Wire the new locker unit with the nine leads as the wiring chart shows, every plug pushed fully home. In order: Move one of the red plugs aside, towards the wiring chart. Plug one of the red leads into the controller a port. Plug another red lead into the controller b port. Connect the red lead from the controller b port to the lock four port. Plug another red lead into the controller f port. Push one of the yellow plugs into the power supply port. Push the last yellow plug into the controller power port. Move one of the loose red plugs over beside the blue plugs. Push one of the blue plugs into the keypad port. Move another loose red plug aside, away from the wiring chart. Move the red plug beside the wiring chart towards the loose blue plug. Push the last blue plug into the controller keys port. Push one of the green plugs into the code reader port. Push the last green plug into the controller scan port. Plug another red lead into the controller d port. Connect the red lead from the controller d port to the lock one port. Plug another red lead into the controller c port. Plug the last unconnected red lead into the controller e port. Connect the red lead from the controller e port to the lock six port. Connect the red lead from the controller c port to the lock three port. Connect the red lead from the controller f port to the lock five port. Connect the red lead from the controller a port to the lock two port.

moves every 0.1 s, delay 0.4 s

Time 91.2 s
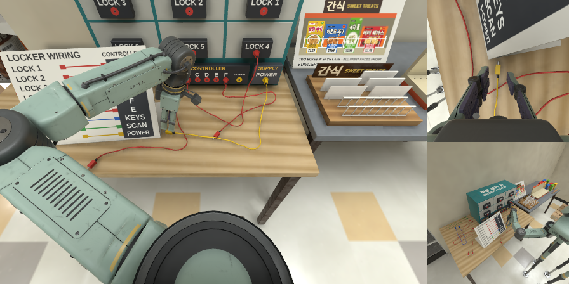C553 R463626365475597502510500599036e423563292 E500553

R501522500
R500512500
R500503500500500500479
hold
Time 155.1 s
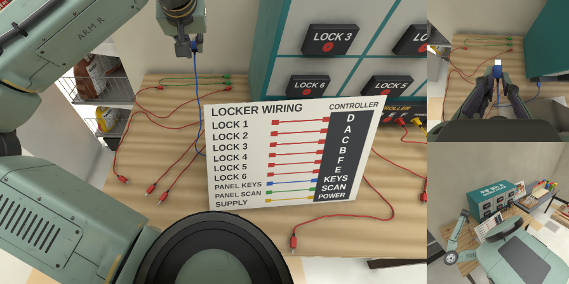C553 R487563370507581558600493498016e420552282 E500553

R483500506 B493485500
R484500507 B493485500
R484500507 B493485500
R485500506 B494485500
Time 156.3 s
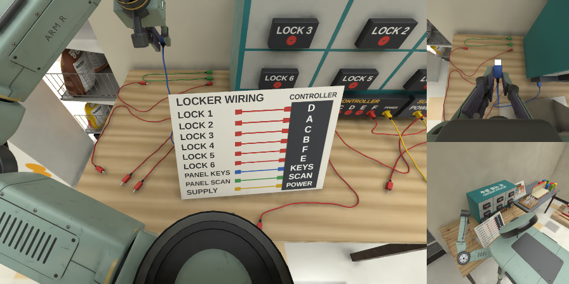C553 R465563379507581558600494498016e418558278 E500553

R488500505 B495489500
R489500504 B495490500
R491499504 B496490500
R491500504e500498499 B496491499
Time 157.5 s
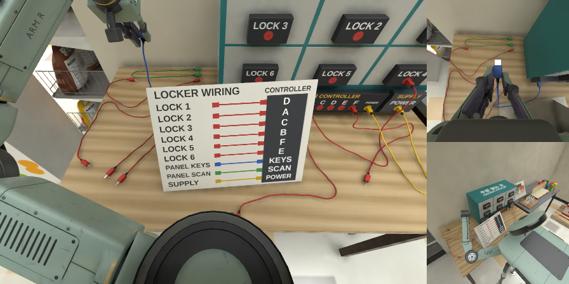C553 R452563384506581558600493498016e417560277 E500553

R499500500 B499499500
R499500500
hold
hold
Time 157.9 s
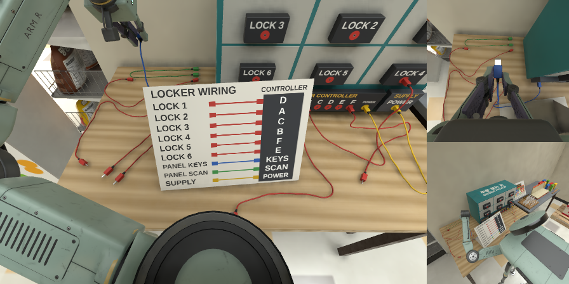C553 R450563385506581558600494499016e417560278 E500553

hold
R504507494491505500500
R509515487482511501500
R514522485477515503500
R518526486475517504500e515487526
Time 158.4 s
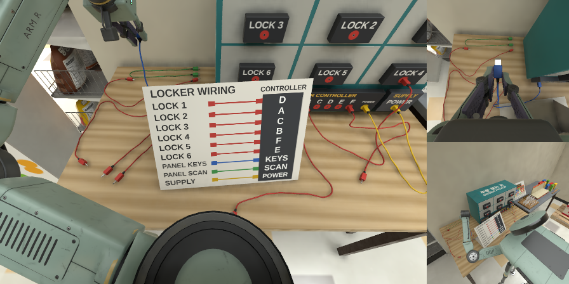C553 R450563385506581558600494499016e417560278 E500553

R522528487475518505500e518479526
R524529487476519507500e521474525
R526530488477519508500e523479526
R528532489479519509500e524492532
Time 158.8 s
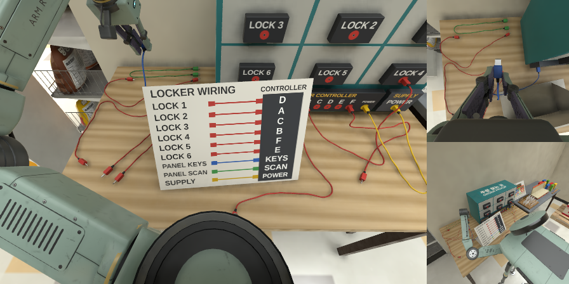C553 R453569380511592538599494486016e419558284 E500553

R532534491483520509500e523495529
R535535491488520509500e522493524
R537533492495518507500e516499518
R538533494501516503500e508508513
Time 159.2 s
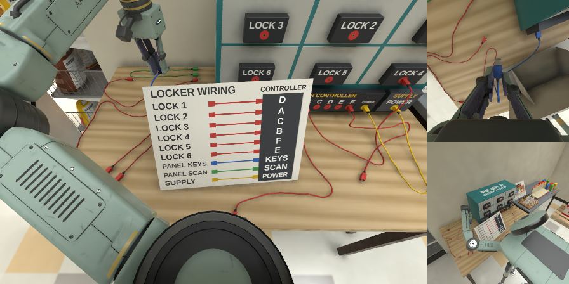C553 R464582375507600500592493461016e428549295 E500553

R540531496505515499500e504512510
R542528497507514497500e503513509
R544523498507514495500e503514509
R545520499507513493500e504515510
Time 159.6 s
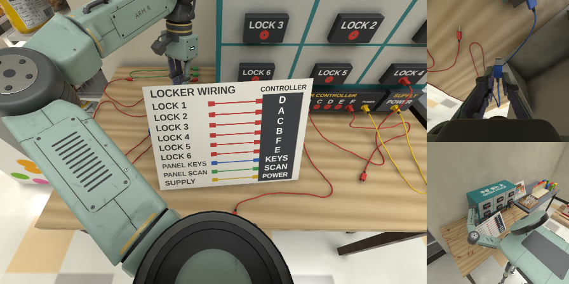C553 R480598371490598482576496435016e437549307 E500553

R545517500506510493500e506514511
R544515500505506493500e508514512
R542513500504498494500e511511513
R539513501503490495500e514509514
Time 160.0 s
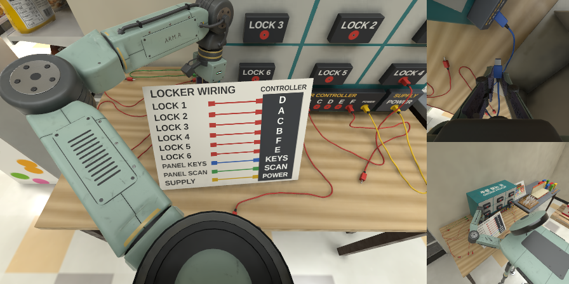C553 R496609370491599492562499422016e439553310 E500553

R534512502503484497500e516510515
R531510503502480498500
R527508503502479498500
R523507503502479498500
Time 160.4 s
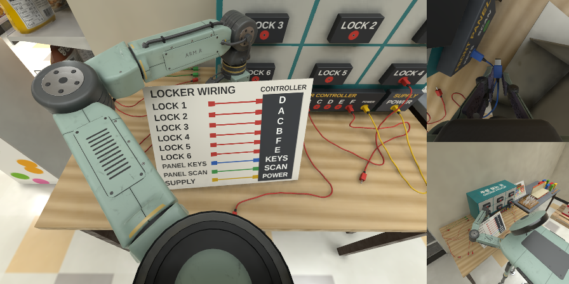C553 R516616370500600500556500417016e443559316 E500553

R520506503502480499500
R518505504502480499500
R517503504502481499500e513496507
R516502504502481499500e513493506
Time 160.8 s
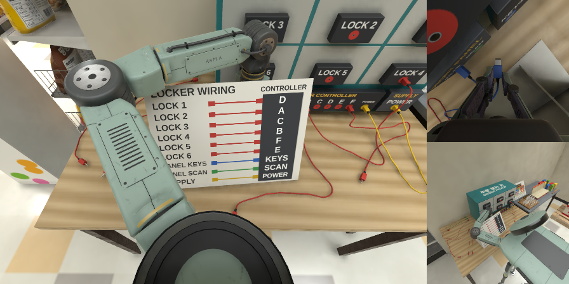C553 R530621371503600504577500436016e450562322 E500553

R515502504502481499500
R515502503502482499500
R515501503503483500500
R516501503503484500500
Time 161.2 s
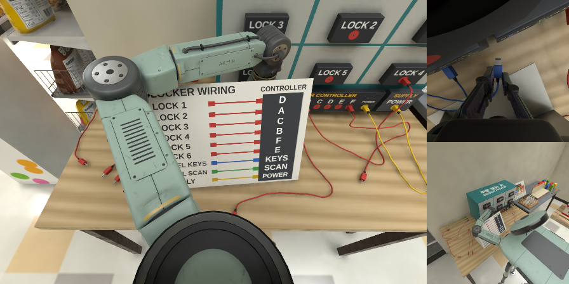C553 R538623372503600507592500461016e456561326 E500553

R517501503502488500500
R516501502502492500500
R511500501
hold
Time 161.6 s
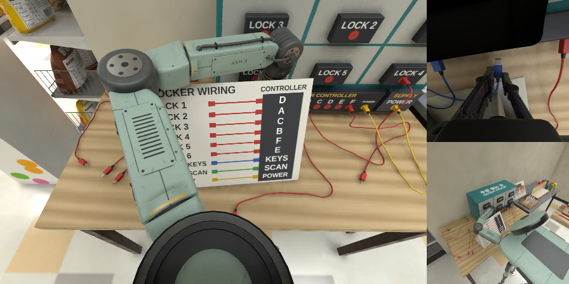C553 R544624374501599511599501488016e462560329 E500553

R500500500500500499500
hold
hold
hold
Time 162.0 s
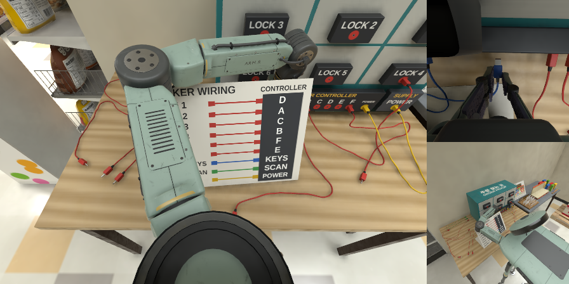C553 R551624375499599514600501501016e468560332 E500553

R500501503504500501500
R500502507507499501500e501494499
R500502506507499500500e499493498
R500501505505500500500
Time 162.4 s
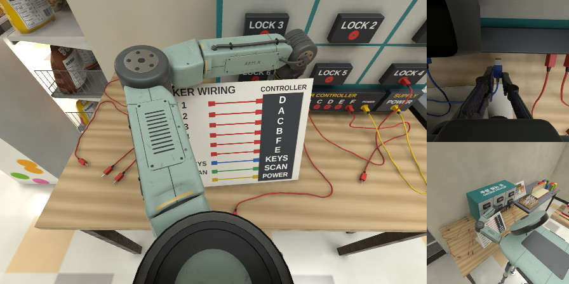C553 R551624375500599514600500501016e468560331 E500553

R499501505
R500501504
hold
hold
